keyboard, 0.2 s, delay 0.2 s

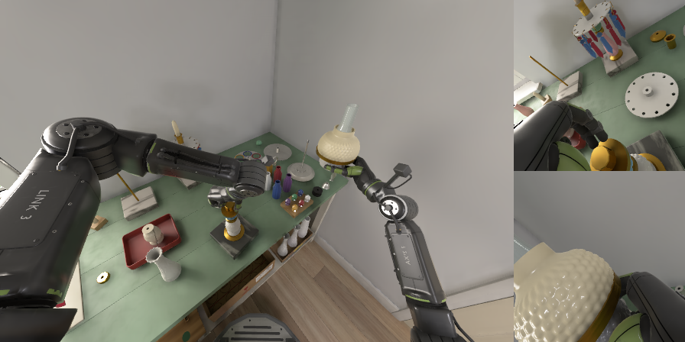R 258 375 452, -82 11 57, 57 0 82, 72, tips 15 5 124, 24 91 126, 6 93 125, -10 43 56, -22 41 51. L -89 462 332, 1 100 0, 82 -1 -58, 36, tips 15 -21 124, 23 -73 125, 6 -72 125, -10 -40 66, -22 -39 60. Base. Head 1 43. Camera 666, 0 68 73, 100 0 0

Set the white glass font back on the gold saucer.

R> a1 x15 L> w1
